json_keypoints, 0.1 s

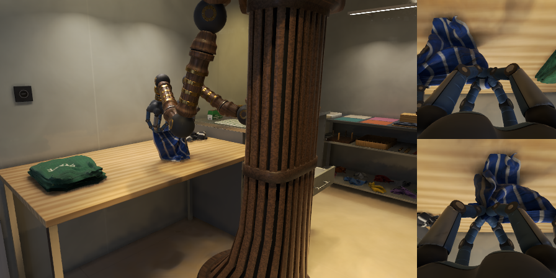R 620 -59 998, 26 0 -96, 67 72 18, 9, tips 0 -16 174, 12 -1 172, -1 13 172, -13 -1 172. L 617 133 998, 26 -1 -96, -66 73 -19, 2, tips 0 11 175, 9 1 173, 2 -10 174, -10 3 174. Base. Camera -751 1102 1319, 68 -70 -22, -71 -70 0
{"right": {"points": [588.1, -59.6, 1113.7, 609.8, -69.7, 995.3, 629.3, -49.0, 1000.6], "thumb": [0.0, -15.6, 174.0], "index": [11.8, -0.7, 171.6], "middle": [-0.8, 13.0, 171.9], "ring": [-12.8, -0.9, 171.8]}, "left": {"points": [585.1, 133.7, 1113.7, 609.6, 140.5, 995.9, 623.9, 124.5, 1000.0], "thumb": [0.0, 11.4, 174.6], "index": [9.1, 1.4, 173.0], "middle": [1.9, -10.0, 174.2], "ring": [-10.1, 2.6, 174.1]}, "base": [0.0, 0.0, 0.000]}

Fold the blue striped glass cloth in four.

{"right": {"points": [612.0, -60.7, 1092.9, 632.3, -68.2, 974.4, 646.0, -54.0, 977.5], "thumb": [0.0, 5.1, 159.6], "index": [-15.1, 0.4, 151.2], "middle": [0.1, -15.7, 150.5], "ring": [15.8, -0.2, 150.6]}, "left": {"points": [609.8, 136.0, 1093.7, 630.4, 142.0, 975.2, 643.7, 127.5, 978.5], "thumb": [0.0, -10.5, 158.3], "index": [-22.3, 0.3, 146.7], "middle": [0.2, 23.9, 146.1], "ring": [23.1, -0.3, 145.9]}, "base": [0.1, -0.1, 0.000]}
